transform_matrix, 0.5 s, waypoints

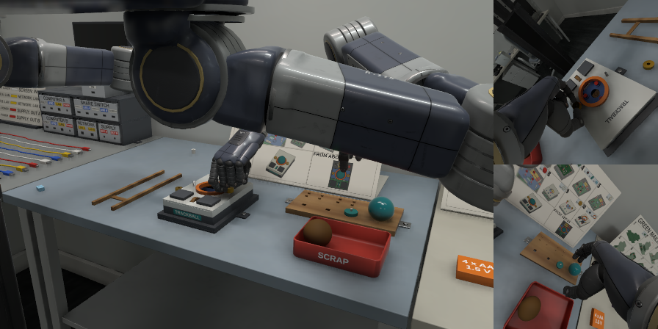R 458 -294 152, 0 0 -100, 100 0 0, 63, tips 15 8 124, 24 85 125, 7 86 126, -10 40 66, -21 40 59. L 422 -54 49, -1 0 -100, 95 -30 -1, 5, tips 18 -32 106, 18 -61 108, 7 -44 67, -10 -41 59, -21 -41 54. Base. Camera -270 -466 382, 83 45 -32, 48 -88 0
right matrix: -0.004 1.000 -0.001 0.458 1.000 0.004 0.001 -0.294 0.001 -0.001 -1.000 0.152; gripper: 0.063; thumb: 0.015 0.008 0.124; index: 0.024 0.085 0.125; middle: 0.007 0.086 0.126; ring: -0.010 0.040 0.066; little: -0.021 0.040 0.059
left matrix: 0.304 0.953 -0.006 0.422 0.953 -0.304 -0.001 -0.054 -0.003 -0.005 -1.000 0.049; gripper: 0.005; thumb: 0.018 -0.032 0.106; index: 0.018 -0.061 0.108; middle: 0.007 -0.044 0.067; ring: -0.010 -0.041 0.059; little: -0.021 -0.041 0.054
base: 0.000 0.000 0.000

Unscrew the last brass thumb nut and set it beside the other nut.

right matrix: -0.005 1.000 -0.001 0.458 1.000 0.005 0.000 -0.294 0.000 -0.001 -1.000 0.152; little: -0.022 0.039 0.059
left matrix: -0.254 0.967 -0.001 0.424 0.967 0.254 0.001 -0.053 0.001 0.000 -1.000 0.047; gripper: 0.000; thumb: 0.018 -0.037 0.104; index: 0.019 -0.054 0.105; middle: 0.007 -0.044 0.064; ring: -0.011 -0.043 0.055; little: -0.021 -0.042 0.052
